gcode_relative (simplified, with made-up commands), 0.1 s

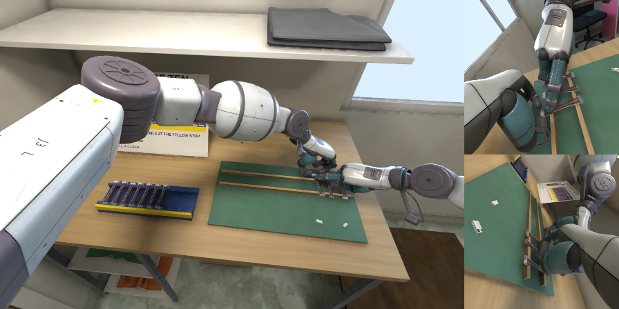R 659 -368 21, 46 3 -89, 39 89 23, 0, tips 44 96 117, 40 136 150, 8 49 80. L 704 -288 17, -7 -2 -100, -18 98 -1, 9, tips 24 -37 133, 26 -79 135, 9 -55 92. Base. Head 0 46. Camera 199 2 630, 70 0 -71, 0 -100 0

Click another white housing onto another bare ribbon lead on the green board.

T2 G91 G1 X4.0 Y0.3 Z-0.7 A-1.2 B1.0 C2.2 S9.2
